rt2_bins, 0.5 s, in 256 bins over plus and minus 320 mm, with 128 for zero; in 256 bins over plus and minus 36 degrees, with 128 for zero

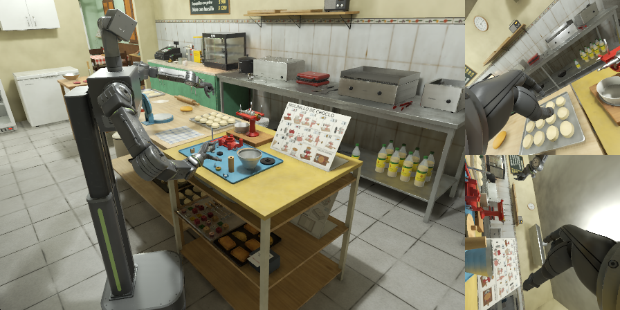R 465 -89 180, 94 27 -21, -5 72 69, 58, tips 13 -10 103, 13 85 105, 6 36 62, -8 34 55, -18 33 50. L 513 615 271, 31 14 -94, -72 -61 -33, 16, tips 13 -20 105, 12 -59 105, 5 -37 62, -9 -34 55, -18 -33 50. Base. Camera 325 -1403 765, 14 90 -42, 99 -17 -3

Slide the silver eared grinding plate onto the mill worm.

0 128 128 128 128 128 128 70 128 128 128 128 128 128 128 128 128 128 128 128 128 128 128 128 128 128 128 128 128 206 128 128 128 128 128 128 128 128 128 128 128 128 128 128 128 112 168 158
